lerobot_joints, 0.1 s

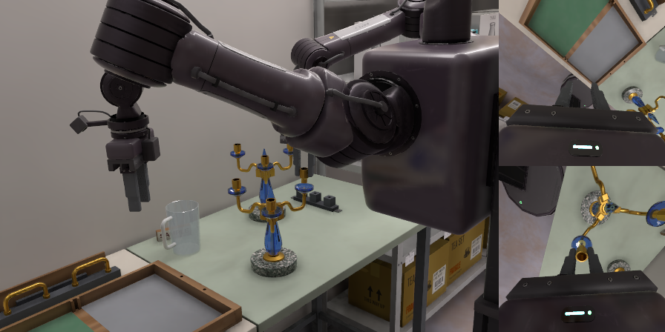R joints 119 32 -117 108 -70 19 -134, 463 -119 232, 1 3 -100, 89 46 2, 22. L joints 150 59 -144 108 -84 27 -16, 437 359 311, 0 -1 -100, 61 -79 0, 35. Torso joints 713. Base. Camera -337 789 638, 71 -64 -30, -68 -73 -6
{"right_j1.pos": 118.6, "right_j2.pos": 31.7, "right_j3.pos": -117.3, "right_j4.pos": 107.6, "right_j5.pos": -69.7, "right_j6.pos": 19.3, "right_j7.pos": -133.5, "right_grip.pos": 20, "left_j1.pos": 150.4, "left_j2.pos": 58.9, "left_j3.pos": -143.6, "left_j4.pos": 107.8, "left_j5.pos": -83.6, "left_j6.pos": 26.5, "left_j7.pos": -15.6, "left_grip.pos": 32, "t1.pos": 712.8, "forward.pos": 0.0, "left.pos": 0.0, "turn_left.pos": 0.0}

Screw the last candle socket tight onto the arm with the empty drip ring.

{"right_j1.pos": 118.4, "right_j2.pos": 31.8, "right_j3.pos": -117.4, "right_j4.pos": 107.7, "right_j5.pos": -69.5, "right_j6.pos": 19.1, "right_j7.pos": -133.7, "right_grip.pos": 15, "left_j1.pos": 150.4, "left_j2.pos": 59.0, "left_j3.pos": -143.7, "left_j4.pos": 107.8, "left_j5.pos": -83.6, "left_j6.pos": 26.5, "left_j7.pos": -15.6, "left_grip.pos": 32, "t1.pos": 712.8, "forward.pos": 0.0, "left.pos": 0.0, "turn_left.pos": 0.0}
